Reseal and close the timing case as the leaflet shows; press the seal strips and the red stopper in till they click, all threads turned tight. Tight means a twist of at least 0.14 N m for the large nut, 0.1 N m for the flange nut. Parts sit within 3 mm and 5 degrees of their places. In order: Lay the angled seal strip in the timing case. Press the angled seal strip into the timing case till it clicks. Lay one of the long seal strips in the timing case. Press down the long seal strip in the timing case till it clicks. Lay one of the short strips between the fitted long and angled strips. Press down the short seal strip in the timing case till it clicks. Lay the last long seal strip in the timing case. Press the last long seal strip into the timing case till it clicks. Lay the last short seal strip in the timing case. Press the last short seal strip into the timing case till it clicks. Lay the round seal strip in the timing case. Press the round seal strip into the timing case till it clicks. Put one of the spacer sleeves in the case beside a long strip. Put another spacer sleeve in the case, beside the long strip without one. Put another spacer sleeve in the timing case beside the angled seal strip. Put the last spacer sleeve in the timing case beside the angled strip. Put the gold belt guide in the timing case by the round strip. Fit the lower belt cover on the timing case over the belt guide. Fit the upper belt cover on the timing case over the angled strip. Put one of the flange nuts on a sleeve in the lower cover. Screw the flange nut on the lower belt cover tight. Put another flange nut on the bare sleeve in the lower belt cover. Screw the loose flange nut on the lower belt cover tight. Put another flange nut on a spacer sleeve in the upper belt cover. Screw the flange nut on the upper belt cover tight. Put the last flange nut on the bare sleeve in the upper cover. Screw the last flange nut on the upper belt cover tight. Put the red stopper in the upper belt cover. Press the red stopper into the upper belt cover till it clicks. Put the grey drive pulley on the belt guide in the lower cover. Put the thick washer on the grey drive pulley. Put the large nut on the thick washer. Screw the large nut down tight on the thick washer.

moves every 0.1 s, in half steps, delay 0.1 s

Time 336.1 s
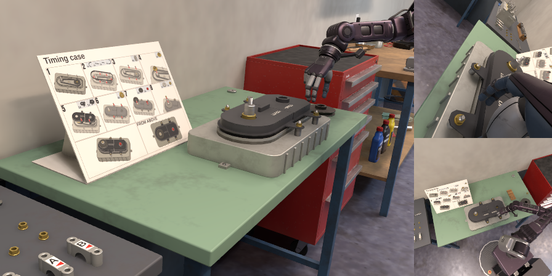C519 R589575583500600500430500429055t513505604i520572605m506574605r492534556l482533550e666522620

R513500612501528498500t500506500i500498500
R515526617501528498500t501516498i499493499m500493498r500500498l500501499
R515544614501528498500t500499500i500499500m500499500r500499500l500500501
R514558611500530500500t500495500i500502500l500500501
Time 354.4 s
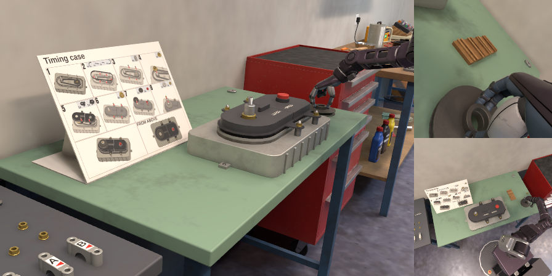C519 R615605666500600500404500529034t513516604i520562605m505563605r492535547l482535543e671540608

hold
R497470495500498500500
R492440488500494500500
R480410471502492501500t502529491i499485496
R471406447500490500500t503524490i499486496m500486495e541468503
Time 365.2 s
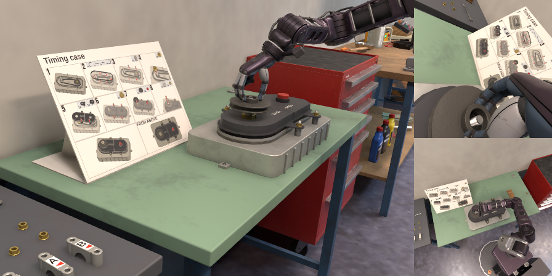C519 R535572544500600501403500477033t514515604i521560605m506562605r492536547l482535543e601530602

R503508497
R503508497
R503508497
R501506496
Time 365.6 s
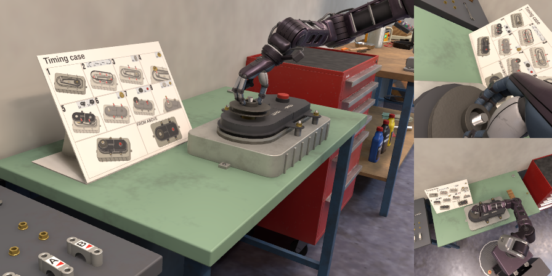C519 R535574544500600501403500477033t514515604i521560605m506562605r492536547l482535543e602531602

R503506497
R503504497
hold
hold
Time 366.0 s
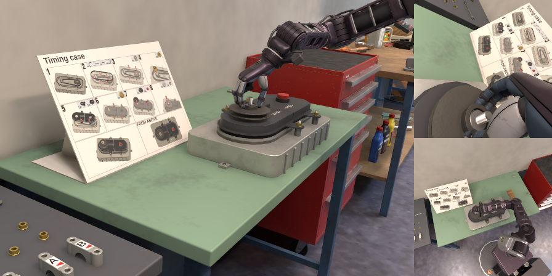C519 R535576544500600501403500476033t514515604i521560605m506562605r492536547l482535543e602532601

R503502497t502530490i497485496m499485494
R503504497t500511498i499495499m500495498
R503502497t500499500i500501500m500501500
R503496497t501497500i501503500m500503500
R503476497t501495500i500505500m500504500
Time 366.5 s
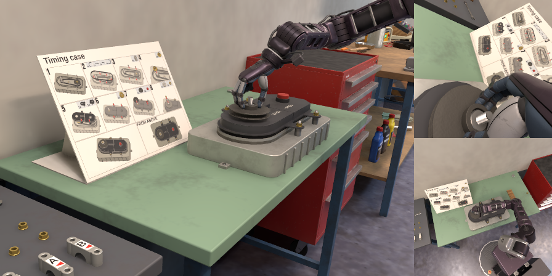C519 R535576544500600501403500476036t513514604i521562605m506563605r492536547l482535543e602532601

R505454504t500489499i500512500m500512500r500500501l501498502e496472515
R518440525t499492500i499508500m500509500r500498505l500499502
R532444550t499497500i499504500m500503500r500499504l500499505
R546466572t499501500l500499504
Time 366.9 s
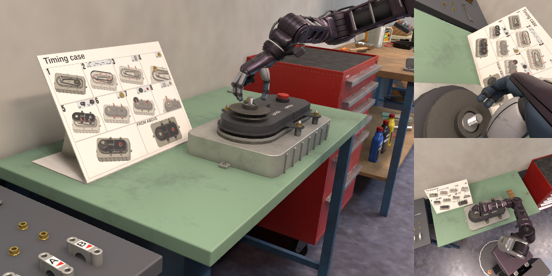C519 R536570546500600501403500477055t514505604i521572605m506573605r492535549l482534544e602528604

R553490583t499502500r500500502l500500503
R553514583
R548524574t500501500r500500502l501500501
R538528558r500500502
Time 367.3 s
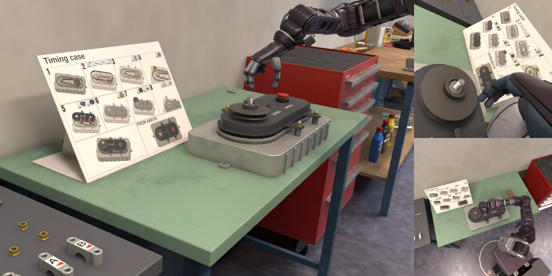C519 R545566561500600501403500477054t512506604i520572605m506572605r492534553l482533549e615523614

R528524541
R516516521l500500501
R506508508r500499501
hold
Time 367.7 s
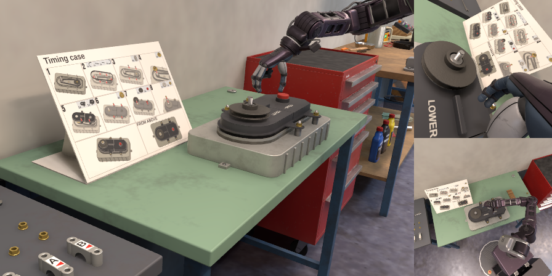C519 R551571570500600501403500477053t513507604i520572605m506572605r492534554l482533549e625522619

hold
hold
Ri500501500m499499500
Rt500496501i498505501m499490497
Rt500490500i496511500m498475484
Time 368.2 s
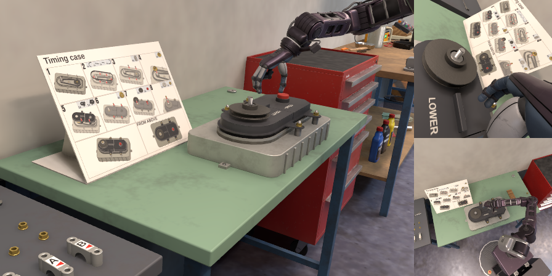C519 R551571570500600501403500477053t513506604i520573605m505571605r492533555l482533550e625522619

Rt500486499i494514498m499470469
Rt500487499i494511498m501478467
Rm501490477
Rm501497490
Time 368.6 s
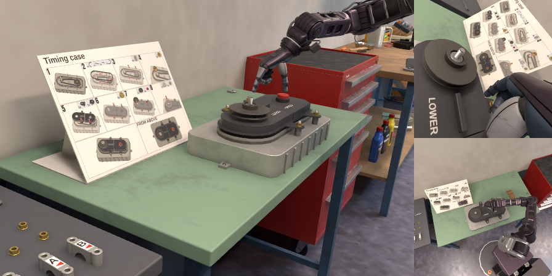C519 R551571570500600501403500477060t512491604i513588604m505538571r492533555l482533550e625522619

Rm500499495
Rm500500496
hold
B503496500
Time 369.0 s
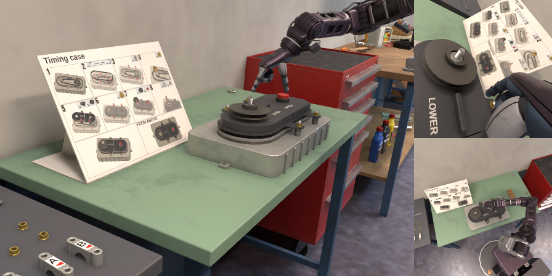C519 R551571570500600501403500477061t512489603i512589604m505537563r492533555l482533550e625522619

B508488500
B516478500
B522469501
B528461501
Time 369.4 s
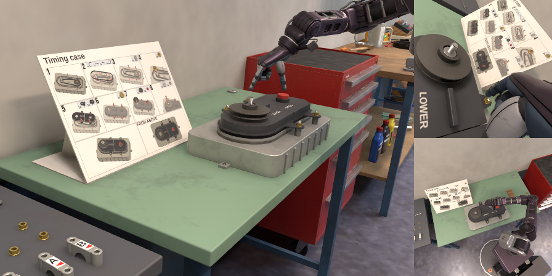C519 R549571576500600501403500477061t513489603i512589604m505537562r492533555l482533550e623522624

B533455501
B538449500
B540445500
B541443501
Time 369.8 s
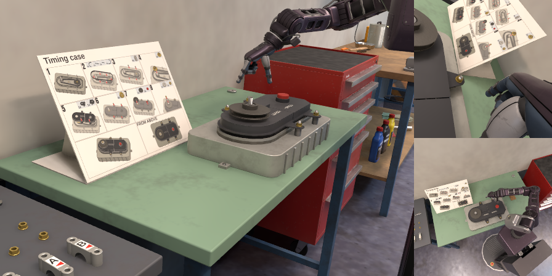C519 R541571598500600501403500476061t513489603i512589604m505537562r492533555l482533550e616522644

B541443501
B541444501
B539447501
B535452501
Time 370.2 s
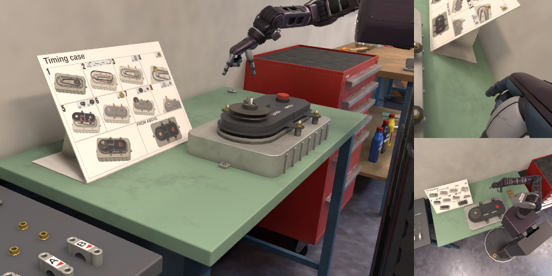C519 R531571625500600501403500476061t512489603i512589604m505537562r492533555l482533550e606522671

B530458500
B525464500
B519473500
B513482501
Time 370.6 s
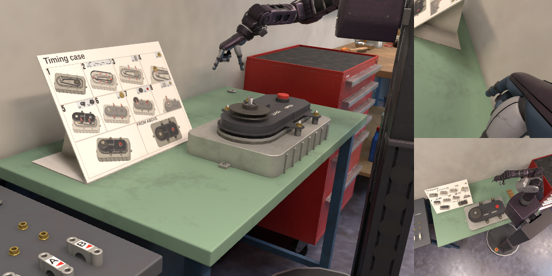C519 R524571645500600501403500476061t512489603i512589604m505537562r492533555l482533550e598522692

B506492500
hold
hold
hold
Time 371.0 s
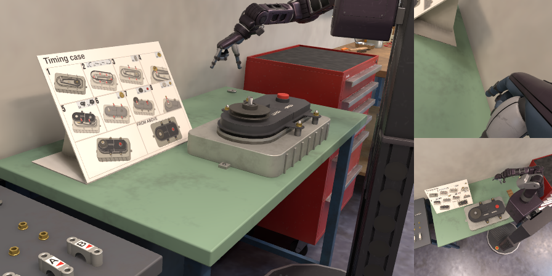C519 R523571648500600501403500476061t512489603i512589604m505537562r492533555l482533550e596522697

hold
hold
hold
hold
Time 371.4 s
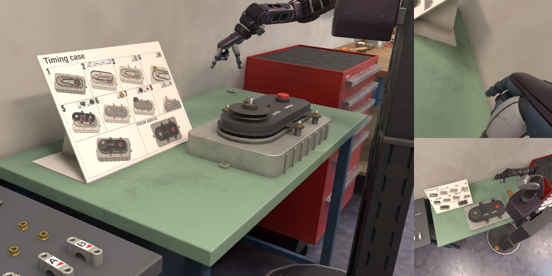C519 R523571648500600501403500476061t512489603i512589604m505537562r492533555l482533550e596522697

hold
hold
hold
R504508527500506500500t500507501i500493501
R509520557500512500500t500512498i500485494
